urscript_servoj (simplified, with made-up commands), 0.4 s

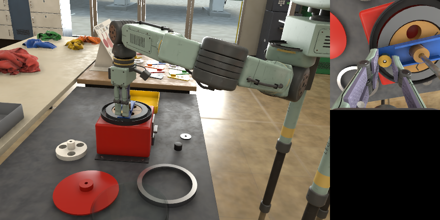R joints -51 106 86 104 -106 -89 -40, 712 -22 174, 0 0 -100, -24 -97 0, 23. Torso joints 616. Base. Camera 568 794 554, 1 -91 -42, -100 -4 6
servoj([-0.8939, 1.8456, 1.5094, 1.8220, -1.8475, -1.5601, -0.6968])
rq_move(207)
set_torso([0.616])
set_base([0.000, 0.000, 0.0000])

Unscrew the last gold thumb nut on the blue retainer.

servoj([-0.9006, 1.8930, 1.5407, 1.8266, -1.8868, -1.5129, -1.5869])
rq_move(255)
set_torso([0.615])
